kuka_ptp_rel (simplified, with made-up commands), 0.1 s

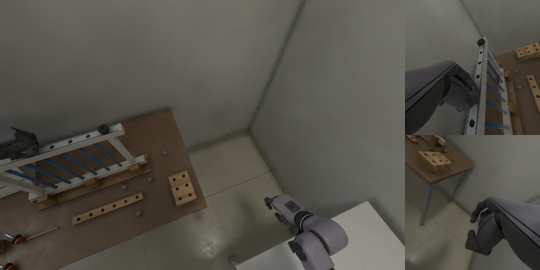R joints -36 23 134 21 -58 -6, 289 -291 106, 0 0 -100, 94 35 0, 7, tips 16 31 108, 22 62 110, 5 44 74, -11 40 66, -27 38 59. L joints 26 60 94 86 -86 -36, 512 494 359, 5 -2 -100, -70 71 -5, 10, tips 15 -35 124, 21 -59 125, 5 -61 125, -12 -43 56, -28 -40 51. Torso joints 477. Base. Head -6 60. Camera 227 -7 854, 50 -6 -87, -11 -99 0

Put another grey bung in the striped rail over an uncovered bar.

L: GRIP(0.0)
L: SET_thumb({thumb_x -1.1, thumb_y 0.8, thumb_z 0.1})
